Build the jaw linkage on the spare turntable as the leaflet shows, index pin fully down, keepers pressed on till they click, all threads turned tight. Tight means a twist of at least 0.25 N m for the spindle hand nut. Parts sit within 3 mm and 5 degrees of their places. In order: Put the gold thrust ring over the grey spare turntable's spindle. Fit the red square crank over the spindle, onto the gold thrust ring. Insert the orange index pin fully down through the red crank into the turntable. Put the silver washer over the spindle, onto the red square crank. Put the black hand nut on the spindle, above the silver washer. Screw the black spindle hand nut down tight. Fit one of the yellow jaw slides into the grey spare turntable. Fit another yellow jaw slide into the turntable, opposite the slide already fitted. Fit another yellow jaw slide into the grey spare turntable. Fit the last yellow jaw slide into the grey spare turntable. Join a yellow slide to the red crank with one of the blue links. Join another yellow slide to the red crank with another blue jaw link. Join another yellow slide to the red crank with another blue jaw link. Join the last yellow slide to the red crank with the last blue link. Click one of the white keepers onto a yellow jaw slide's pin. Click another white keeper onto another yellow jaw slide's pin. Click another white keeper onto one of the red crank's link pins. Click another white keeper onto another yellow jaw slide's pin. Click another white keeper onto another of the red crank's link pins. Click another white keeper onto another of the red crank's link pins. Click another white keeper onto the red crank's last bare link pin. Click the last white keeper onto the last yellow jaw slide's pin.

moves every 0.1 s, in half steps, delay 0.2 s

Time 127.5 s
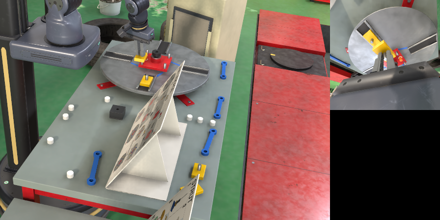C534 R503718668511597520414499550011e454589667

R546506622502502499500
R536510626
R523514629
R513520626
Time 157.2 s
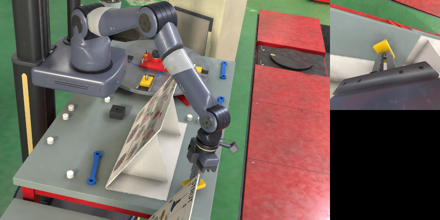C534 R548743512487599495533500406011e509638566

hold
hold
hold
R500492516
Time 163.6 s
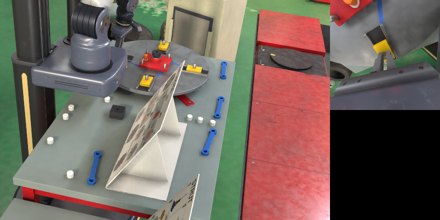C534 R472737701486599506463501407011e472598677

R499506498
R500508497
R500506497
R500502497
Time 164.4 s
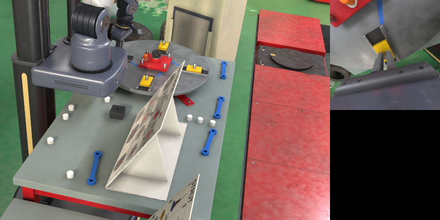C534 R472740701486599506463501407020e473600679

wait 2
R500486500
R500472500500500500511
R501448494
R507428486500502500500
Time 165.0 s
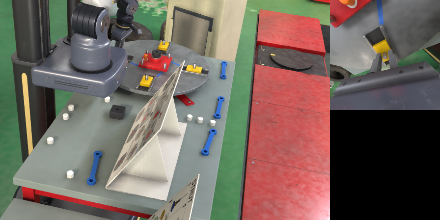C534 R472738701486599506463501407021e472598677

R520408468500512500500
R535402448499522498500
R547408428497530497500
R554420414496536495500
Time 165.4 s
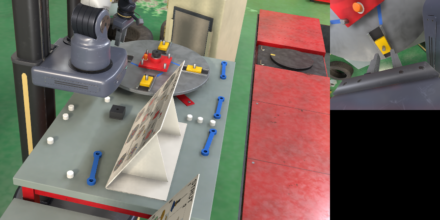C534 R475722696487599507458501409032e466587655

R555434406496542495500
R555442397495546497500
R553454391495548497500
R551464388493548495500
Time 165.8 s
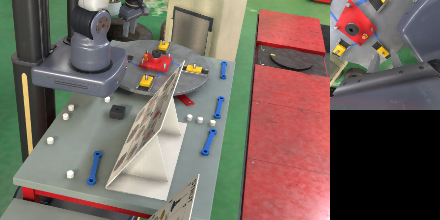C534 R486705677492599509434501425032e454582630

R547474381492550496500
R540486376492550496500
R532500372492548496500
R521512368492546496500
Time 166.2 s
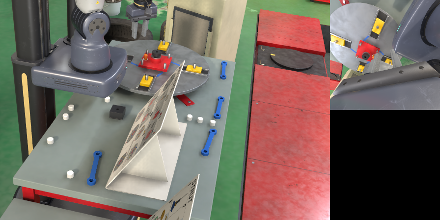C534 R496698653497600507412500453032e441583624

R510524370492544499500
R498534372492540499500
R491540375492534499500
R482544375494528499500
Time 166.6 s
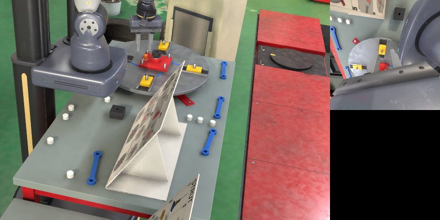C534 R500701626500600503401500485032e443582630

R476548380496518501500
R472550381
R467550382
R465548381
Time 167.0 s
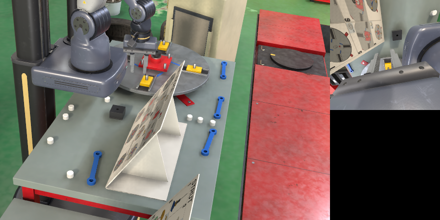C534 R495711601500600501400500503032e459582623

R460548382
R459548384
R458548387
R458548387
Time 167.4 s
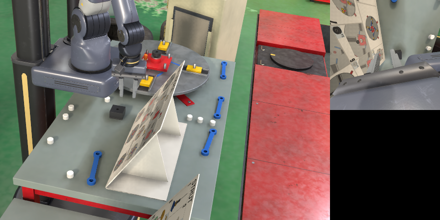C534 R488721576500600501400500503032e468587602

R458548387
R456548386497500500500
R458546395
R461542405
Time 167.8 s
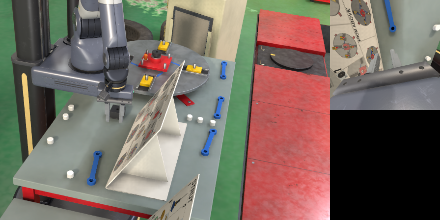C534 R479730552500600501400500503032e467596581

R469536427
R477528447
R486518467
R490512482
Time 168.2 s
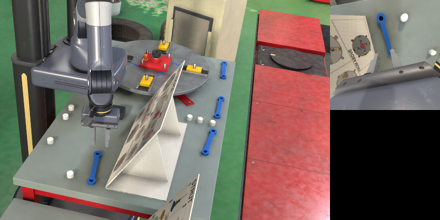C534 R471739534501600501400501503032e464605569

hold
R499502498
hold
hold
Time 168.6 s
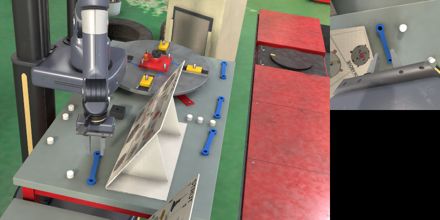C534 R469741530500600500400500502032e463607567

hold
hold
R500498503
R501498504
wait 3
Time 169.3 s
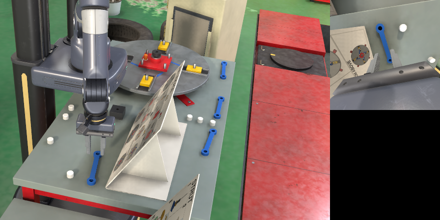C534 R470741531500600500400500502032e463607567

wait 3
R498512501
R497526503
R496544501498500501500
R496556501
R497556503
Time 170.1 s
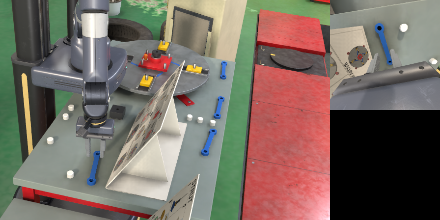C534 R469746531500600500400500502032e464610563

R498544501
R498528501
R501516502
R500508503
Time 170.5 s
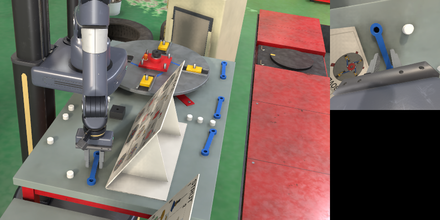C534 R469756531500600500400500502032e465618557

hold
hold
R500498500500500500468
hold
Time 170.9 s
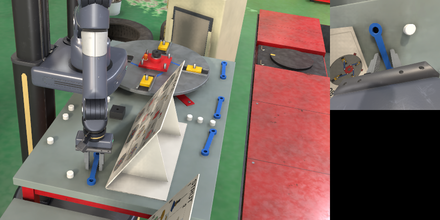C534 R469757531500600500400500502032e465619556

hold
hold
hold
hold
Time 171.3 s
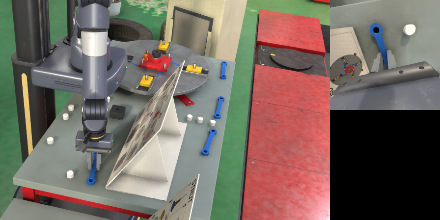C534 R469757531500600500400500502016e465619556

R501496502
R501484502
R501470502
R498456501
R498450501
R500460500
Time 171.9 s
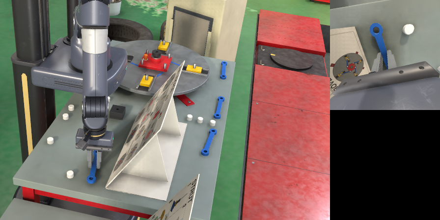C534 R469753531500600500400500502016e464614560

R501476502
R501488502
hold
hold
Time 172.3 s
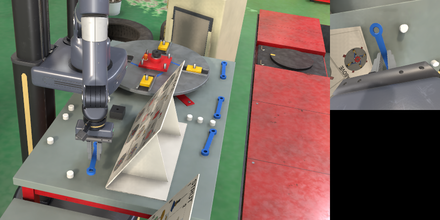C534 R469746531500600500400500502016e464610564

hold
R505486509
R511472520
R526450535
R541432549
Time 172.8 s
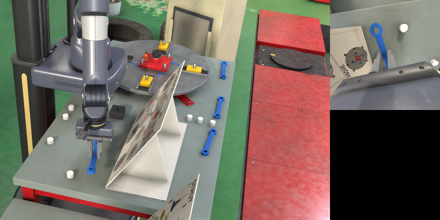C534 R470744532500600500400500502016e464607566

R551418565
R554416572
R558416577502498499500
R559418581502492499500
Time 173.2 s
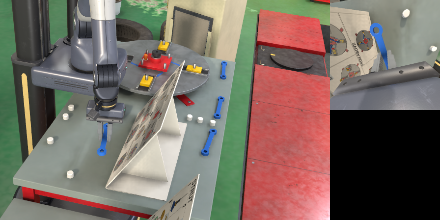C534 R480727545499600499400499503016e467595584

R557422585502476499500
R555426589502458499500
R552432595502444499500
R550438599502436499500
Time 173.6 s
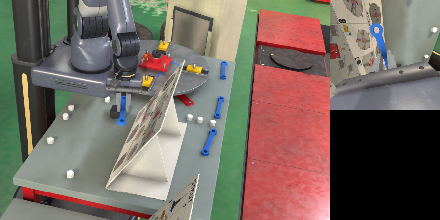C534 R491712561500600499401500490016e465585608

R545446605502428499500
R541454609503422500500
R536466610503420500500
R532478608502422499500
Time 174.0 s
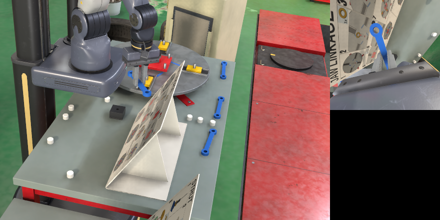C534 R501700583500600499417500444016e456582625

R525488606502424499500
R522494606503422500500
R520502606504422499500
R517512605504422499500
